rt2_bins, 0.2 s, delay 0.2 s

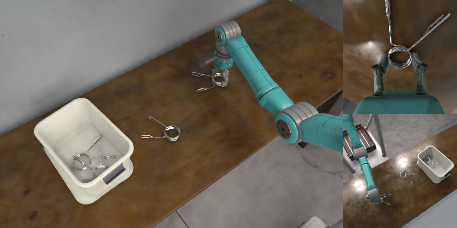R 1014 -120 17, 0 0 -100, 99 -15 0, 58. Camera 431 550 961, 47 -34 -81, -59 -81 0

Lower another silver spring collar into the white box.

0 128 138 149 130 126 114 137
